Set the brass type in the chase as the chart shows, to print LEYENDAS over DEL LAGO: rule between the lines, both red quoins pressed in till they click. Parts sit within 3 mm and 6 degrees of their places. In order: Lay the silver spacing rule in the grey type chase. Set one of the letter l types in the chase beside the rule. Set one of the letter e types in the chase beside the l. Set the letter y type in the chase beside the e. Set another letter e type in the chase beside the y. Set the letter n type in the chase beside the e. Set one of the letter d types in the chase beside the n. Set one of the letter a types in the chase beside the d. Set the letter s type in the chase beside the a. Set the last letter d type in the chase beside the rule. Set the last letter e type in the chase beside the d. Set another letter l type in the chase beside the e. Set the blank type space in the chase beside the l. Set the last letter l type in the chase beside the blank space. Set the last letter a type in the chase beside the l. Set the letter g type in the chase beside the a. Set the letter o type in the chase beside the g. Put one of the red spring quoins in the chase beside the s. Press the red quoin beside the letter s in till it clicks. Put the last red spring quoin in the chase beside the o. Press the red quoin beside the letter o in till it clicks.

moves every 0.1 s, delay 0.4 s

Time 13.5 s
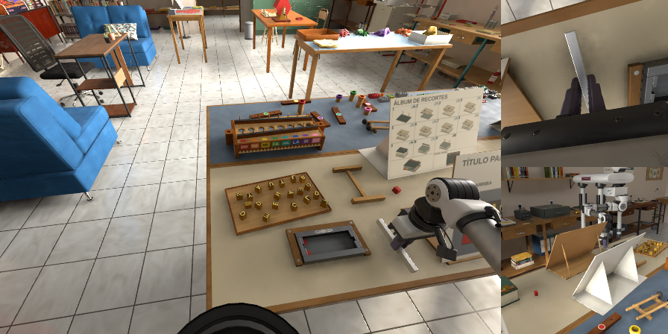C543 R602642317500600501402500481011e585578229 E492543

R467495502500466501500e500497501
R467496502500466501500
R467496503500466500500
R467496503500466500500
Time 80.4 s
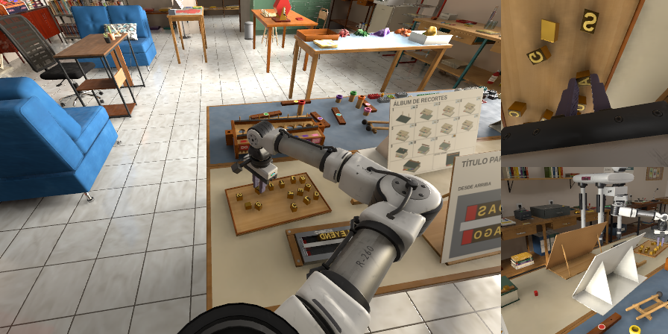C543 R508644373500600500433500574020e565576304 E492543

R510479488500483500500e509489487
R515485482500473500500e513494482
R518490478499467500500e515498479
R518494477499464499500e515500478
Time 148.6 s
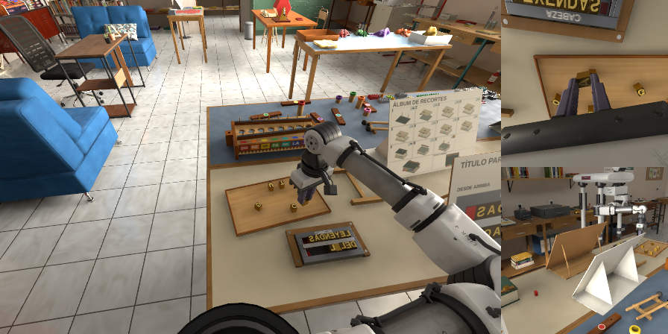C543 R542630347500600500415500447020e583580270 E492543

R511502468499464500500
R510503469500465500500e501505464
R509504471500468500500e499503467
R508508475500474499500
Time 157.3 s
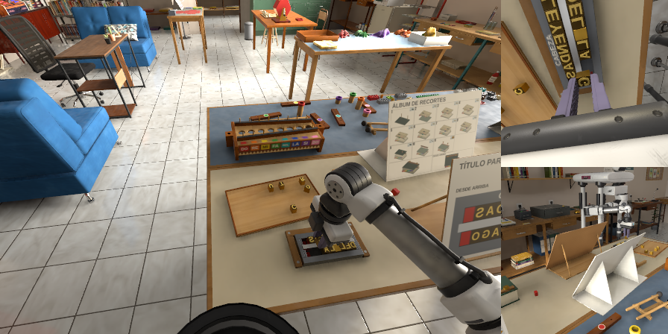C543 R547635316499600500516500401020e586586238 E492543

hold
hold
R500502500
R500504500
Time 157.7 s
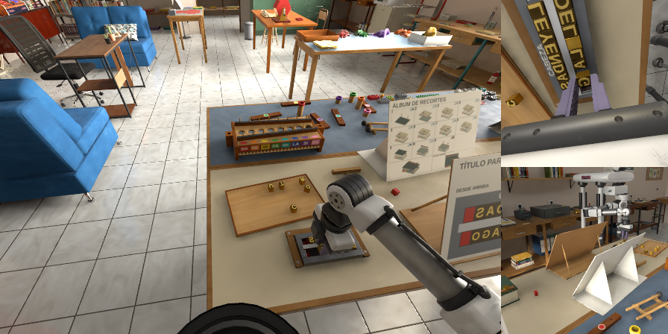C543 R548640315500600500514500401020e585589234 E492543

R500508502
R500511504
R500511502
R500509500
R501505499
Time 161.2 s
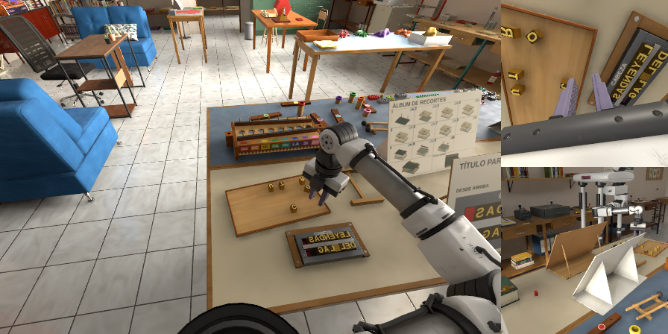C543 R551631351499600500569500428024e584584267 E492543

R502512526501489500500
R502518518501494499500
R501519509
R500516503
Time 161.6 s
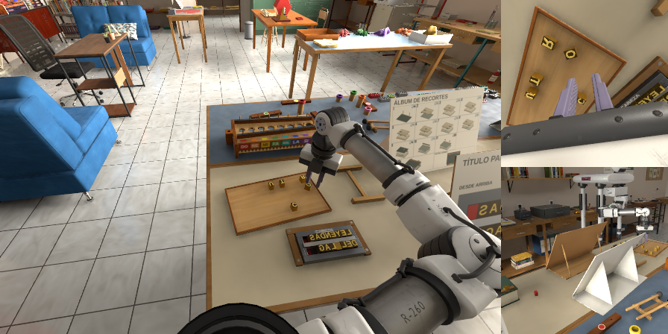C543 R552630367499600499586500449024e579581281 E492543

R500509500
hold
hold
R500505500500504500500
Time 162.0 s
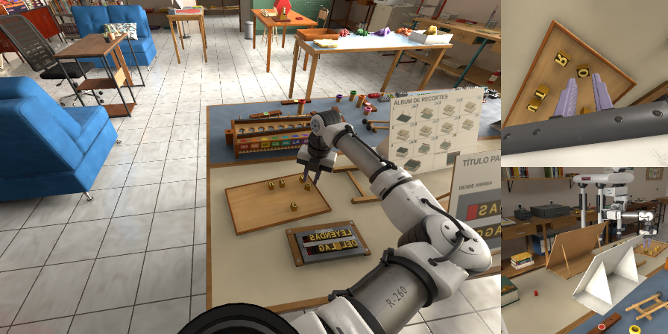C543 R553637374500600500590500456024e576583288 E492543

R500511501500507501500
R500513501500505501500
R500511500500502500500e500502499
R500506500
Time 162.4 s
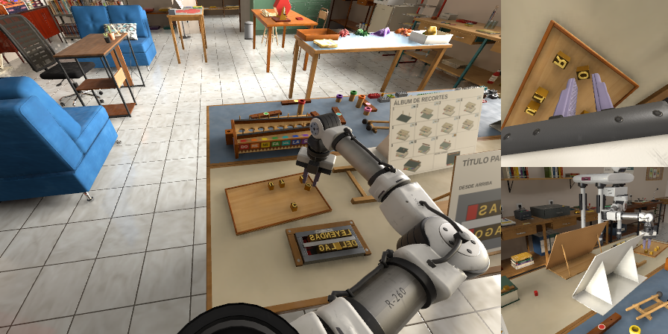C543 R553638374500600500590500455024e576585288 E492543

hold
hold
hold
R500500500500500500476
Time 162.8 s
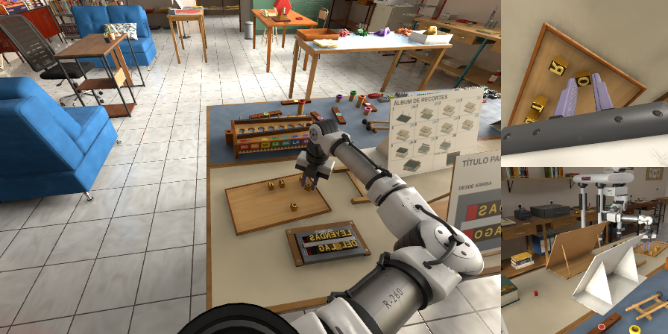C543 R552644374499600500587500450024e575588288 E492543

hold
hold
hold
R500498500
R500490500
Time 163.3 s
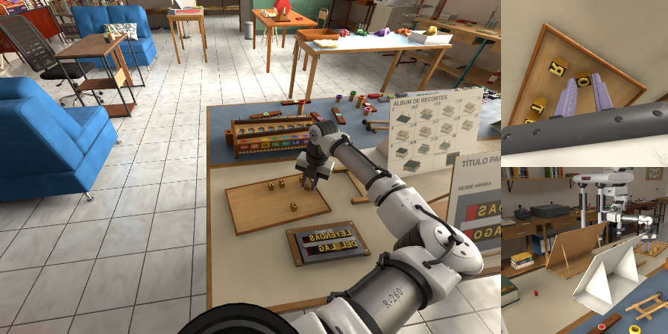C543 R553644374499600500587500450023e575587288 E492543

R500480499
R499474496500501500500
R499474491500503500500
R498478480500509500500e509488483
R496484468500514500500
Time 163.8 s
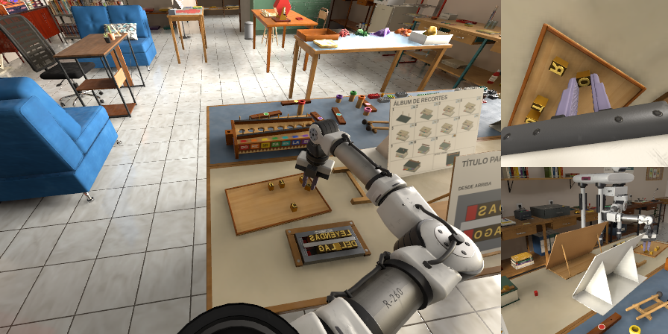C543 R553642374500600500587500450020e575587288 E492543

R496489460500517500500
R495494458500519501500
R495497457499520501500e511502466
R495499456499520501500e510500464
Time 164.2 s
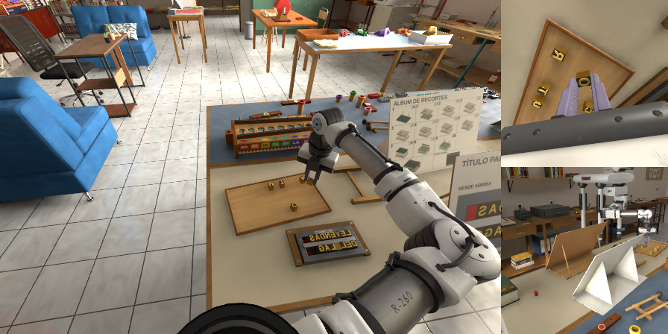C543 R552632370500600500583500445020e578582284 E492543

R495500456499520500500e509501462
R494501456499520500500e507504463
R494501457499520501500e505504464
R495503457500520501500e503504462
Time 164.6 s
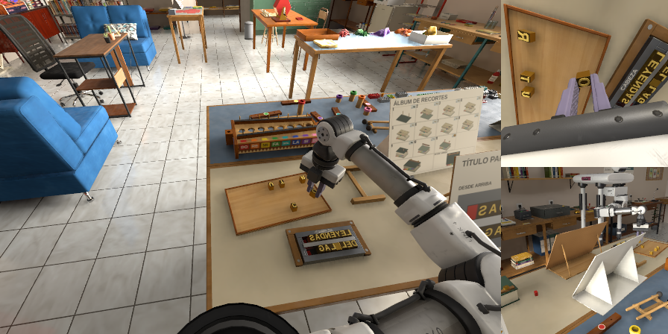C543 R550629352500600501565501424020e583582270 E492543

R495504458500519501500e501504462
R495506461499517500500
R496510469499513500500
R497514477500508500500
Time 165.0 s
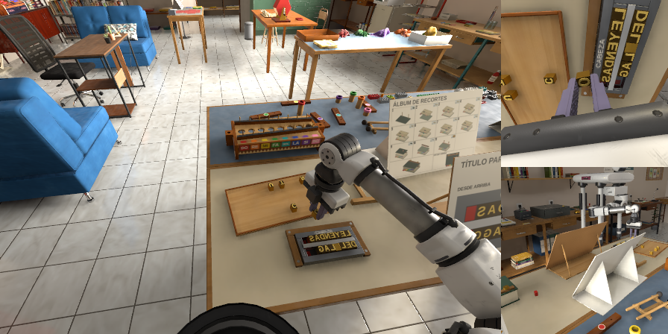C543 R547629334500600500541500409020e586584254 E492543

R499516487
R500515496
R500509500
hold
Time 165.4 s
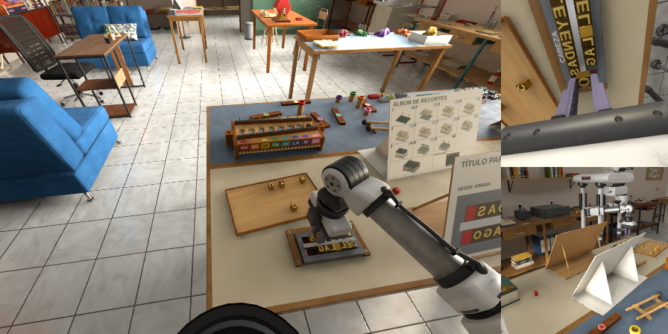C543 R545632318500600500517500402020e586586239 E492543

hold
hold
R499501500499501501500
R499504501
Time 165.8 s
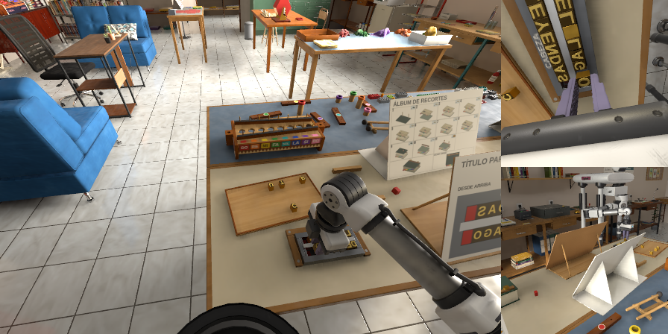C543 R544638314500600500515500401020e585589235 E492543

R499509502
R499512503
R500511502
R501508500
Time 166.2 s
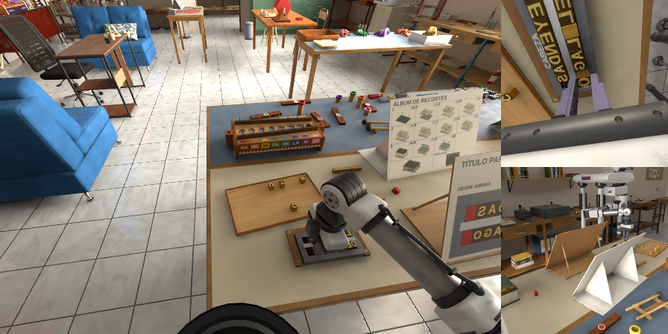C543 R544638314499600500514500401020e585590235 E492543

R502505499
hold
R501501500
hold
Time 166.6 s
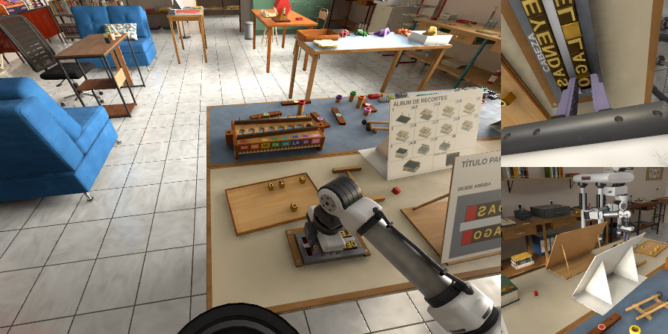C543 R544643315499600499514500401020e585592236 E492543

hold
hold
R500500500500500500510
R500500500500500500504
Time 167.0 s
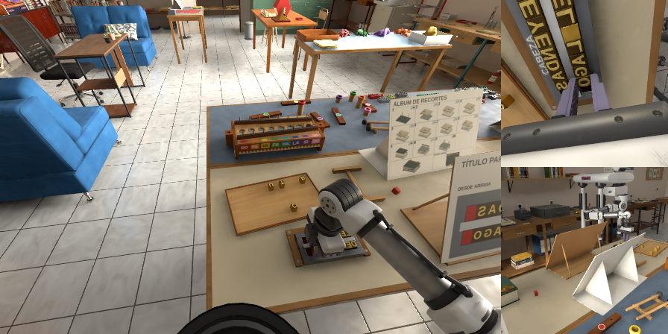C543 R544644315499600500514500401020e585593236 E492543

hold
hold
hold
hold
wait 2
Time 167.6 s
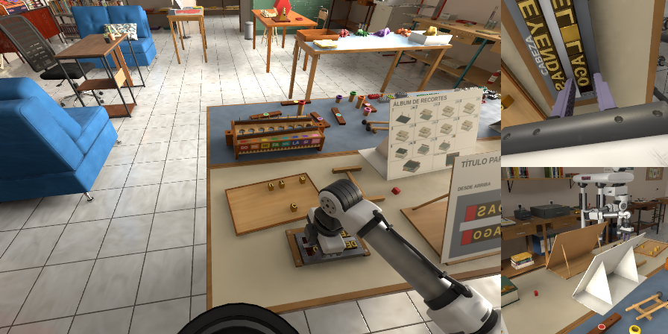C543 R544644315499600500514500401030e585593236 E492543

R501491500
R503482502e502488502
R510478510500499499500e503484508
R519480520e503485513
R528487531501498498500
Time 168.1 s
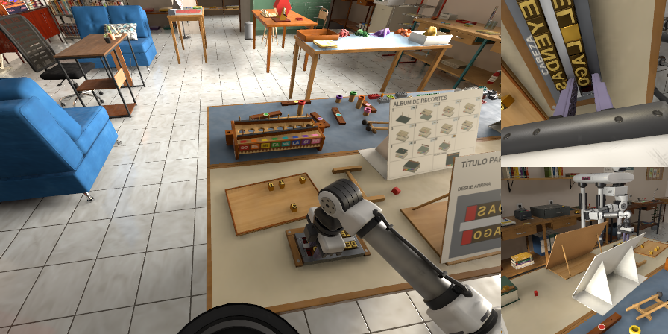C543 R544644315499600500514500401024e585593236 E492543

R536493538501497496500
R540498541501497495500
R541500541501497495500
R542501540501497496500e499492526
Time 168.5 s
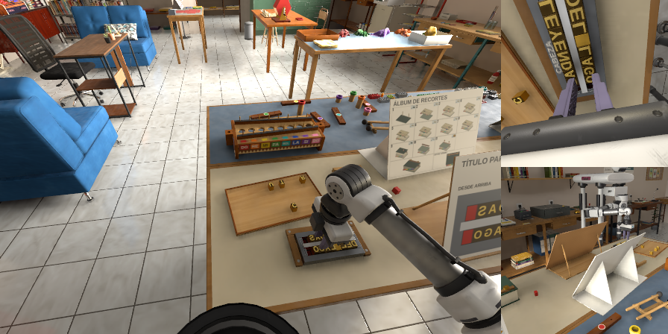C543 R547636318500600500515500401024e586587239 E492543

R544501538501496495500
R546501537501496495500
R547502535502497495500
R548502533502497495500e496495523
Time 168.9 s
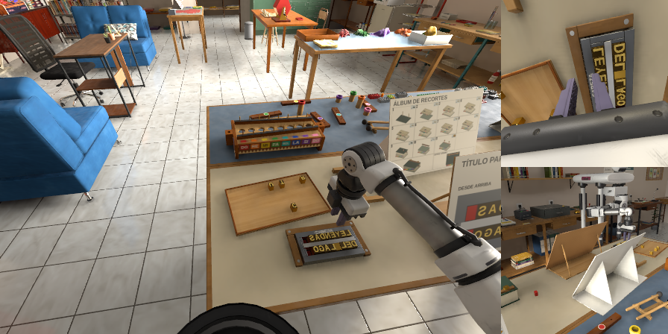C543 R565634336505600501519500402024e586584250 E492543

R550502530502497495500
R552501528501497495500
R553501526501496495500e492497525
R553504523502496495500e492498526
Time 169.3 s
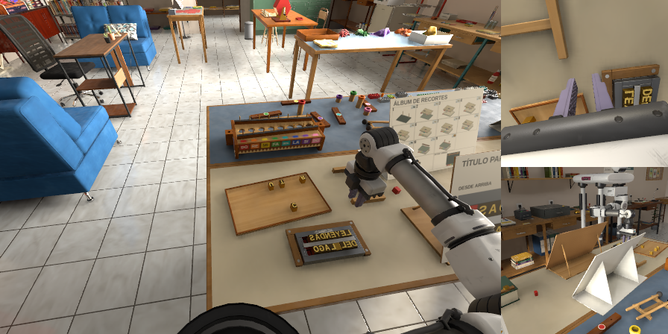C543 R585634351511599502524500403024e585582261 E492543

R552507520502497495500e491499527
R546511515
R538510511501499497500
R527510506
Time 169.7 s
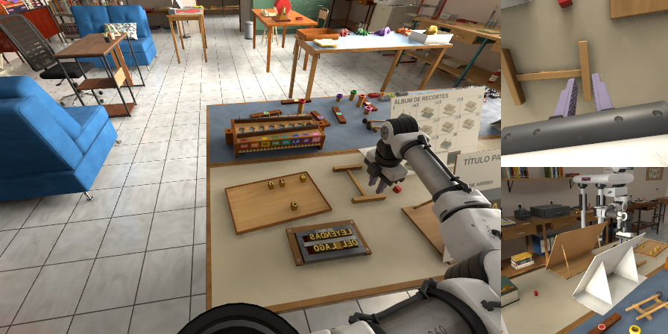C543 R603633362516599504527500404024e582579273 E492543

R518508503
R509505502
hold
hold
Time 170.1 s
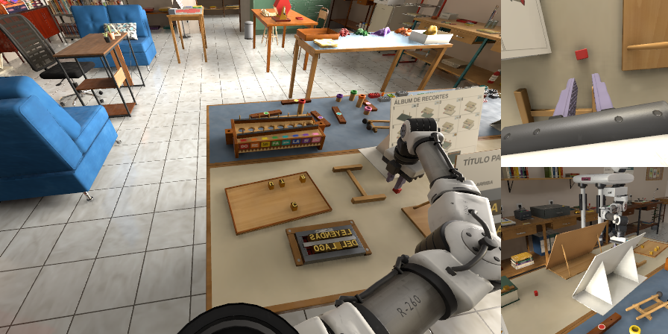C543 R626636370520598507531500405024e578580284 E492543

hold
R504508501500500500504
R508514503499501500500
R506516503
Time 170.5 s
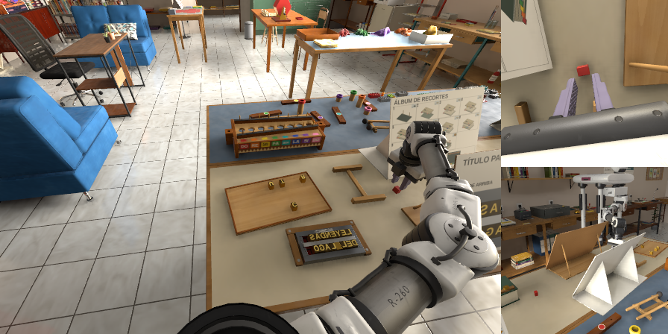C543 R630639371521597507531500405024e576582287 E492543

R502513501
R501508499
hold
hold
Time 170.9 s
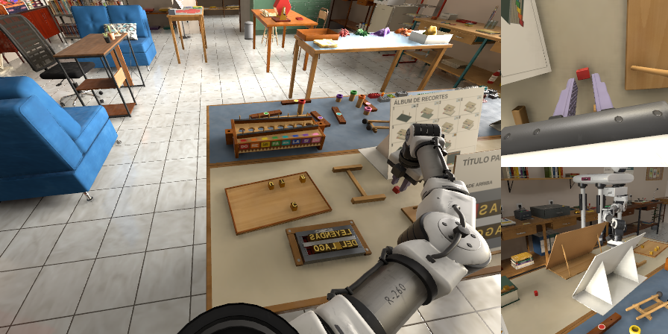C543 R632642372521598507531500405026e575583290 E492543

hold
hold
hold
R500500500500500500472
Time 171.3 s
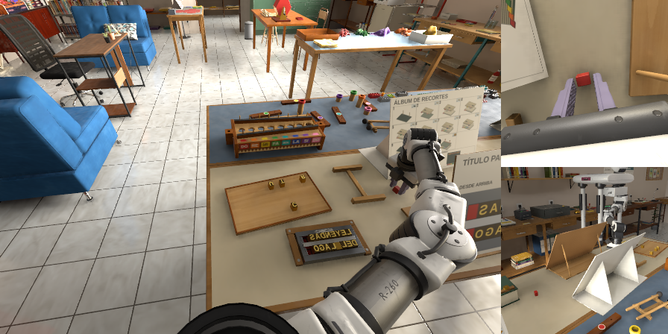C543 R633645372521598506530500405028e574585291 E492543

hold
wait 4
R500495500
R500487500
R495478499
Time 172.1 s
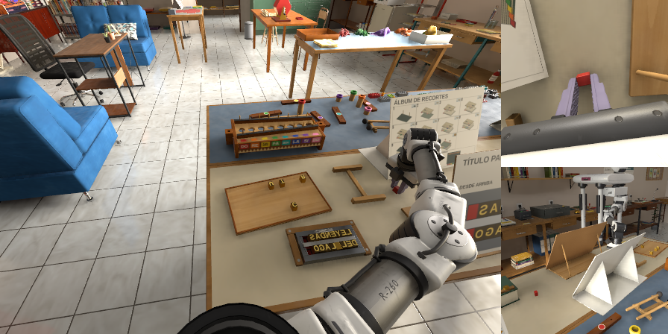C543 R633645372521597506530500405020e574585291 E492543

R488472498
R478472497501501500500
R467480494501502501500
R456489491500502501500
R446494489500503501500
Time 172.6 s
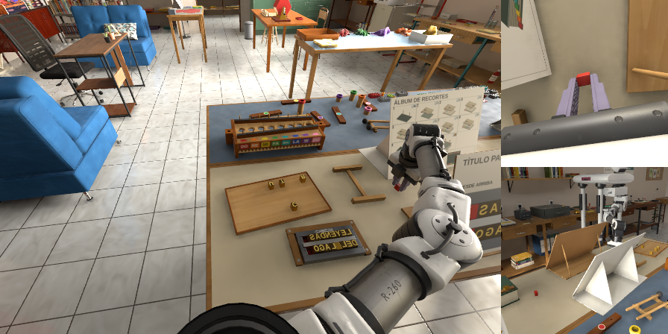C543 R632640372521597506530499405020e575583290 E492543

R440497485500503501500
R438499481499503501500
R439501476499503501500
R441501471500503501500
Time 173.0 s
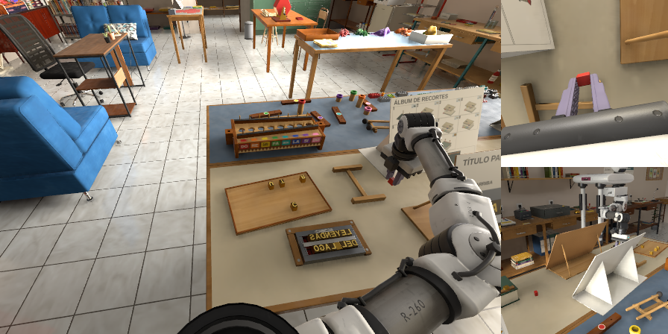C543 R619631369522597507528500404020e580580280 E492543

R444500467500503501500
R446500464499503501500
R447501461499504501500
R448501459499504501500
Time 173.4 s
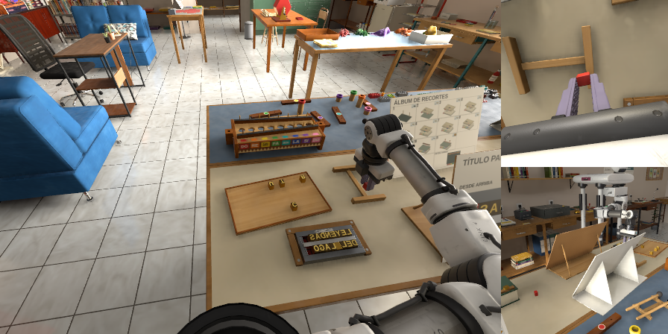C543 R596630363522597506525500403020e583582270 E492543

R450501459499503501500
R452501461499503501500e504466486
R456501465500503501500
R463502468e500465493
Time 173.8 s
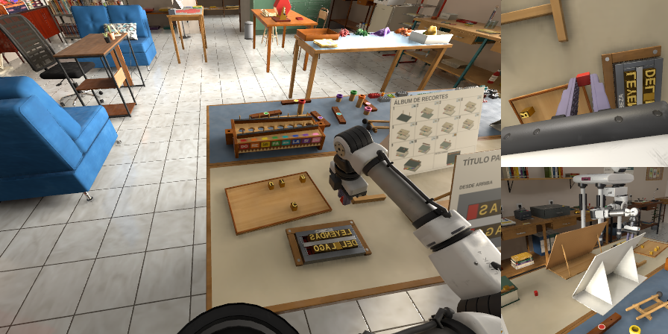C543 R570631347523597505520500402020e585586260 E492543

R470506476e500480496
R479508483
R486510490
R494512496
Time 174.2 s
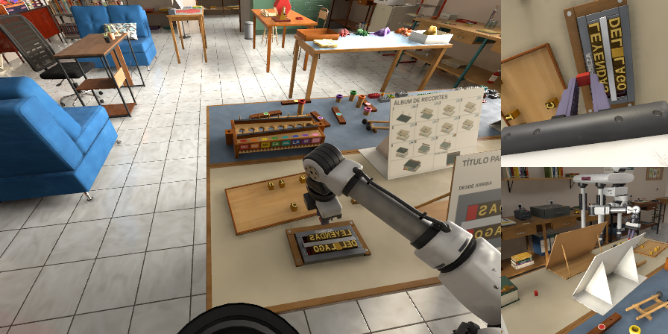C543 R550631331524597504515500401020e586579255 E492543

R498509499
R500505500
hold
hold
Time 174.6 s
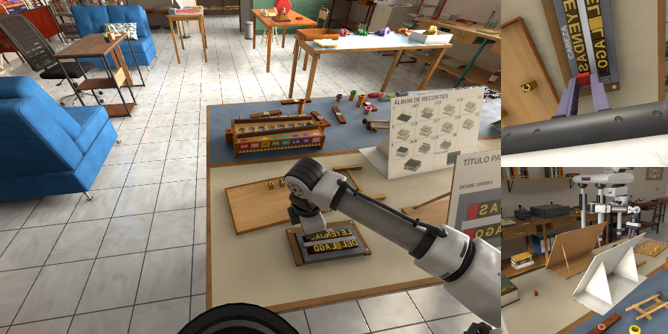C543 R540634323523597504515500401020e586574254 E492543

hold
R500502501500501500500
R500505501
R500509501500501501500
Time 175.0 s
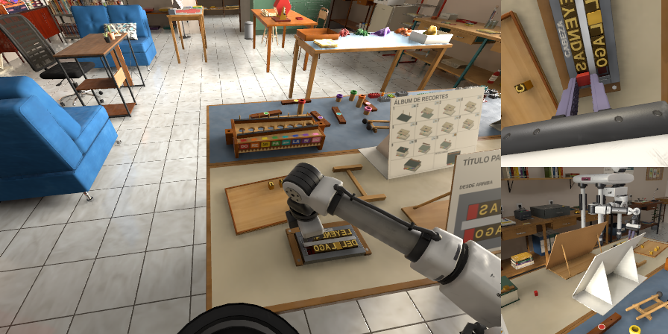C543 R539636323522597503515500401020e586576254 E492543

R500512500
R500511500
R500507500
R500503500
hold
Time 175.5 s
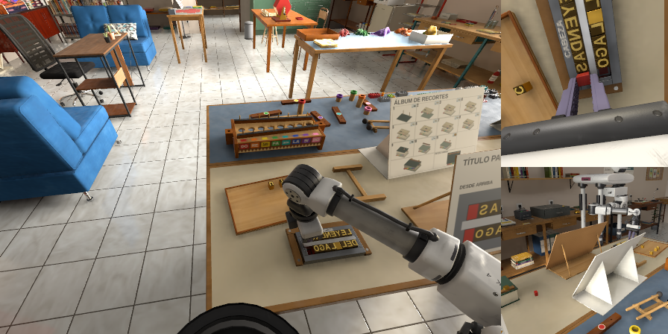C543 R539638323522598503514500401020e586577254 E492543

hold
R500500500500500500510
R500500500500500500503
hold
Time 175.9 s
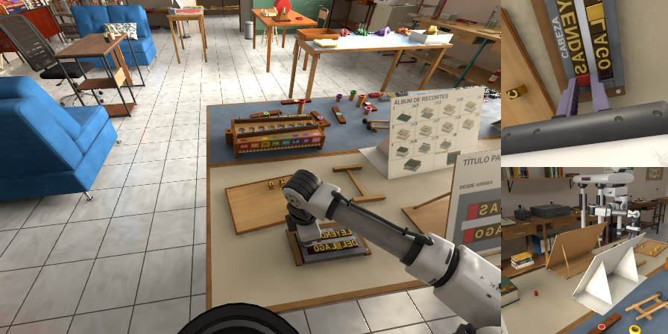C543 R539642323521598503513500401020e586579254 E492543

hold
hold
hold
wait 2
R500497500499500501500
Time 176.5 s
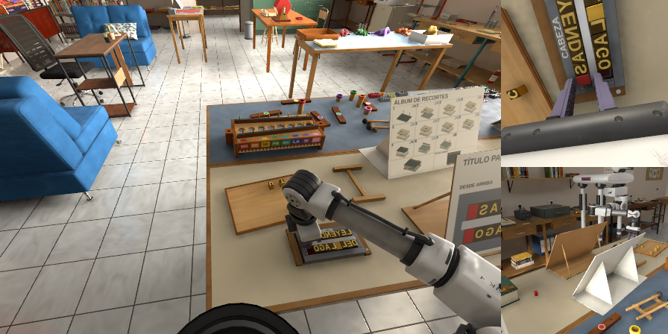C543 R539642323521598503513500401024e586579254 E492543

R500495500499500503500
R500496500499500507500
R500497500498500512500
R501498500498500513500
R501499500498499512500
R500500500499499507500
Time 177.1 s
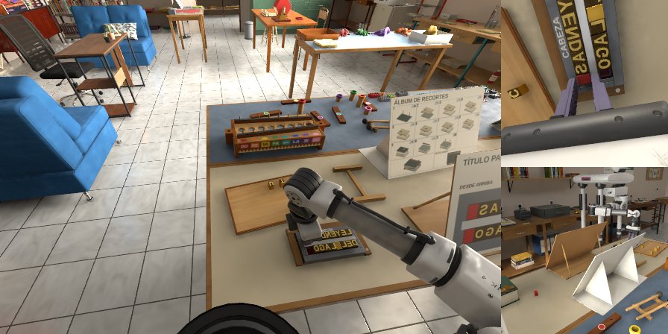C543 R539641323520598502513500401023e586579254 E492543

hold
hold
R500500500500500500478
hold
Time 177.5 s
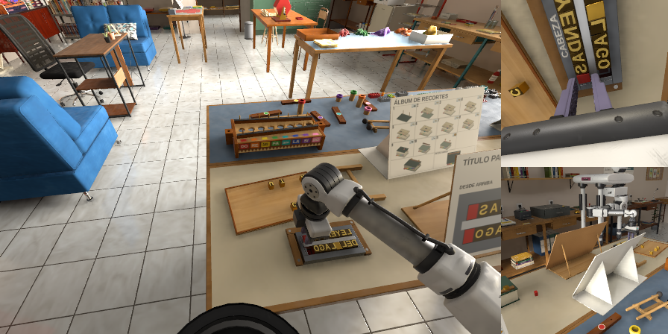C543 R539640323502600500514500401023e586583248 E492543

hold
hold
hold
hold
R500501500
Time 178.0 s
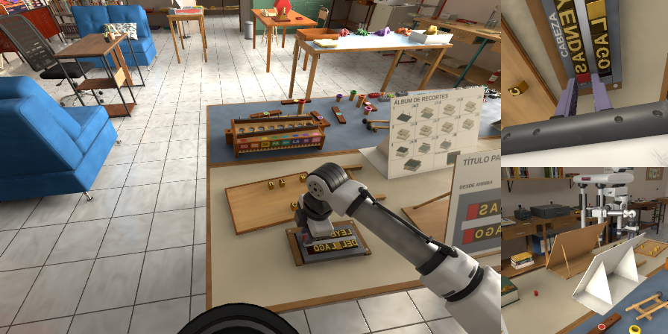C543 R539640323500600500514500401017e586584247 E492543

R499504500
R499507500
R499509500
R500509500
R500512500e500503499
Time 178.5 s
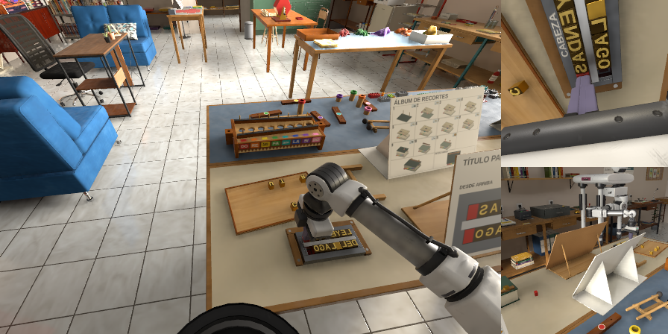C543 R539640323500600500514500401000e586584247 E492543

R500513500e500503499
R500514500
hold
hold
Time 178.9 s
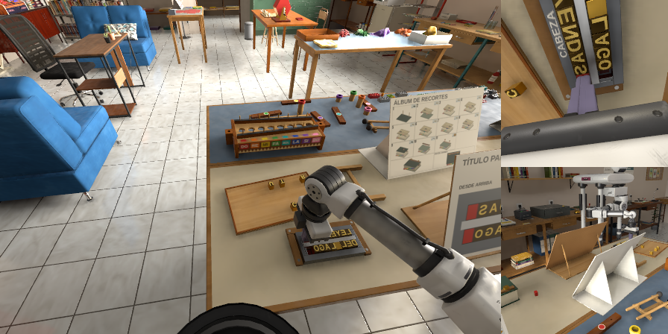C543 R539642323500600500514500401000e586585248 E492543

R500511500
R500506500
R500502500
R500498500
R500496500
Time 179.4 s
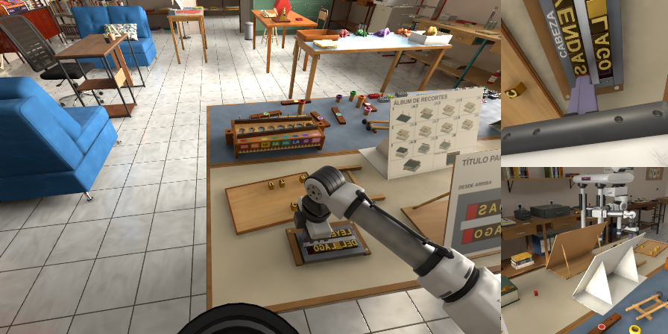C543 R539642324500600500514500401000e586585248 E492543

R500496500
hold
hold
hold
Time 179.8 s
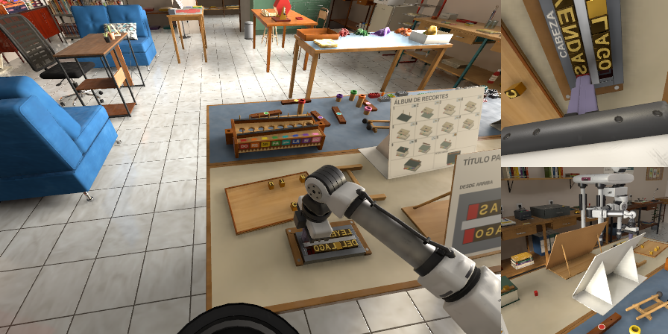C543 R539641323500600500514500401000e586584247 E492543

R500500500500500500523
hold
hold
hold
hold
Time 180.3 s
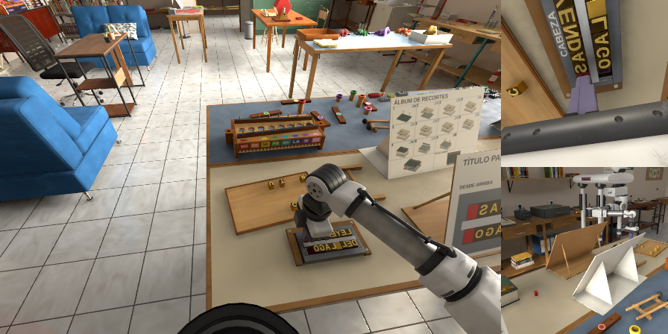C543 R539641323500600500514500401000e586584247 E492543

hold
hold
hold
R500502500
